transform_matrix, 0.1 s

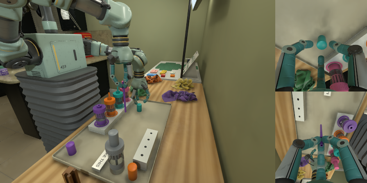R 500 -99 255, 0 0 -100, -92 39 0, 2, tips 0 -8 145, 9 5 146, -8 5 146. L 489 109 78, 0 0 -100, -30 -95 0, 45, tips 0 31 146, 27 -15 147, -26 -15 147. Base. Camera 739 -537 431, -35 85 -39, 93 37 -2
right matrix: -0.385 -0.923 0.003 0.500 -0.923 0.385 -0.003 -0.099 0.001 -0.004 -1.000 0.255; gripper: 0.002; thumb: 0.000 -0.008 0.145; index: 0.009 0.005 0.146; middle: -0.008 0.005 0.146
left matrix: 0.953 -0.304 0.001 0.489 -0.304 -0.953 0.002 0.109 0.000 -0.002 -1.000 0.078; gripper: 0.045; thumb: 0.000 0.031 0.146; index: 0.027 -0.015 0.147; middle: -0.026 -0.015 0.147
base: 0.000 0.000 0.000

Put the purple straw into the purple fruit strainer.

right matrix: -0.324 -0.946 -0.006 0.438 -0.946 0.324 0.001 -0.095 0.001 0.006 -1.000 0.270; gripper: 0.000; thumb: 0.000 0.003 0.139; index: -0.007 -0.004 0.136; middle: 0.007 -0.004 0.136
left thumb: 0.000 0.030 0.147; index: 0.026 -0.016 0.147
